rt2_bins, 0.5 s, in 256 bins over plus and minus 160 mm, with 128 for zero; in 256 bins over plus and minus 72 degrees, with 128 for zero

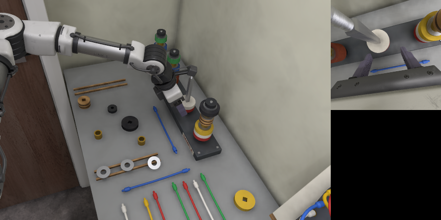R 816 -57 884, 36 -23 -90, -53 -85 0, 72. Base. Camera 250 -369 1555, 57 36 -74, 61 -79 8

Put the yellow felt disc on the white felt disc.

0 55 74 128 128 128 114 78 128 128 128
